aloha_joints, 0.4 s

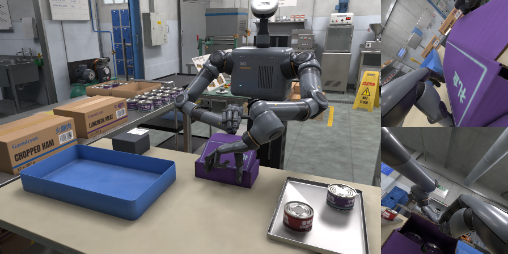R joints 35 33 -69 107 -55 -60 105, 557 71 986, 80 31 -52, 53 5 85, 0, tips 17 41 123, 24 52 125, 6 50 124, -13 41 61. L joints 56 30 -30 58 85 -67 -68, 732 115 899, 24 -13 -96, -14 98 -17, 90, tips 17 7 123, 28 -100 125, 6 -100 125, -13 -40 67. Torso joints 634. Base. Camera 1543 490 1371, -80 -50 -32, -52 85 -2
[0.983, 0.517, -0.527, 1.010, 1.485, -1.162, -1.180, 0.94, 0.017, 0.007, 0.123, 0.028, -0.100, 0.125, 0.006, -0.100, 0.125, -0.013, -0.040, 0.067, 0.614, 0.579, -1.211, 1.872, -0.955, -1.041, 1.829, 0.00, 0.017, 0.041, 0.123, 0.024, 0.052, 0.125, 0.006, 0.050, 0.124, -0.013, 0.041, 0.061, 0.634, 0.000, 0.000, 0.000]

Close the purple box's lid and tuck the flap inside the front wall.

[0.980, 0.515, -0.527, 1.009, 1.486, -1.160, -1.183, 0.94, 0.017, 0.006, 0.123, 0.028, -0.100, 0.125, 0.006, -0.100, 0.125, -0.013, -0.040, 0.067, 0.633, 0.570, -1.221, 1.804, -0.971, -1.018, 1.885, 0.00, 0.017, 0.044, 0.122, 0.024, 0.049, 0.124, 0.006, 0.049, 0.125, -0.013, 0.041, 0.061, 0.635, 0.000, 0.000, 0.000]
